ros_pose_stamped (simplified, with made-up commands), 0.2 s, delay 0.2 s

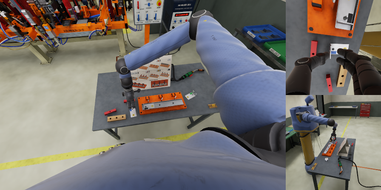R 517 28 80, -16 -2 -99, -98 -8 16, 20, tips 0 -22 177, 15 20 178, -15 21 178. Base. Head -8 58. Camera 126 -13 842, 52 -7 -85, -14 -99 0
pose: {position: {x: 0.5167, y: 0.0285, z: 0.0798}, orientation: {x: 0.733, y: -0.676, z: -0.052, w: 0.059}}
gripper: {position: 0.0199}
thumb: {thumb_x: 0.0000, thumb_y: -0.0220, thumb_z: 0.1766}
index: {index_x: 0.0152, index_y: 0.0204, index_z: 0.1779}
middle: {middle_x: -0.0152, middle_y: 0.0205, middle_z: 0.1779}
base: {forward: 0.0000, left: 0.0000, turn_left: 0.000}
head: {pan: -0.139, tilt: 1.013}

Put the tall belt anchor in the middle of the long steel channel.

pose: {position: {x: 0.5175, y: 0.0297, z: 0.0405}, orientation: {x: 0.730, y: -0.679, z: -0.053, w: 0.059}}
gripper: {position: 0.0205}
thumb: {thumb_x: 0.0000, thumb_y: -0.0219, thumb_z: 0.1767}
index: {index_x: 0.0152, index_y: 0.0197, index_z: 0.1779}
middle: {middle_x: -0.0152, middle_y: 0.0202, middle_z: 0.1779}
